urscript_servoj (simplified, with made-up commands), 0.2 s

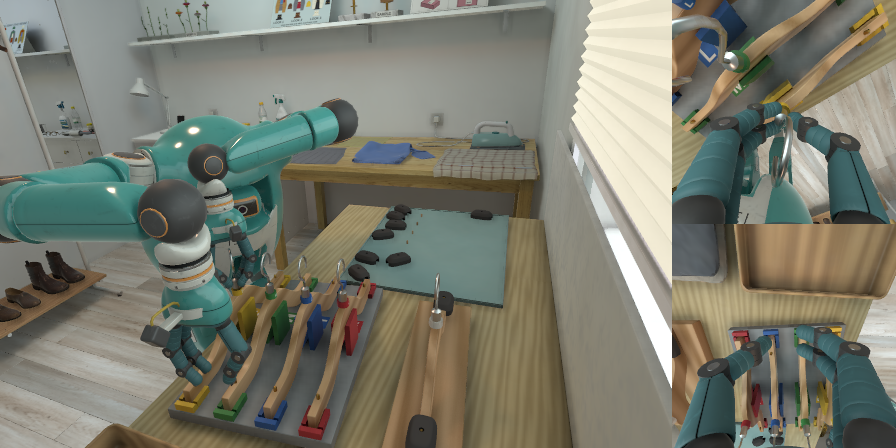R joints 105 74 -74 79 -80 93 0, 569 -345 174, 0 1 -100, -88 -47 0, 27, tips 0 -22 146, 12 21 147, -12 22 147. L joints 128 13 -80 90 -81 83 0, 346 -176 152, 8 -3 -100, -23 -97 1, 4, tips 0 12 145, 12 -10 146, -12 -9 146. Torso joints 425. Base. Camera 1004 -512 563, -66 63 -40, 71 70 -7
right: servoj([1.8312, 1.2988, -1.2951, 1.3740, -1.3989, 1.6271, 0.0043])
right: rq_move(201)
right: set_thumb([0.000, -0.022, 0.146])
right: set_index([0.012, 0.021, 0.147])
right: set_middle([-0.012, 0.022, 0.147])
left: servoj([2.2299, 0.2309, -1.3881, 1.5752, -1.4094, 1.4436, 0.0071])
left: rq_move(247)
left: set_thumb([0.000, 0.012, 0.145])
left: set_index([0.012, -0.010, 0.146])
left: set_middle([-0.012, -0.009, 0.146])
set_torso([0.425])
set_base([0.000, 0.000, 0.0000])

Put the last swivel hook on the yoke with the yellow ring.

left: servoj([2.2026, 0.2441, -1.3668, 1.5961, -1.4305, 1.4451, -0.3356])
left: rq_move(255)
left: set_thumb([0.000, 0.001, 0.140])
left: set_index([0.012, -0.001, 0.142])
left: set_middle([-0.012, -0.002, 0.143])
set_base([0.000, 0.000, 0.0001])
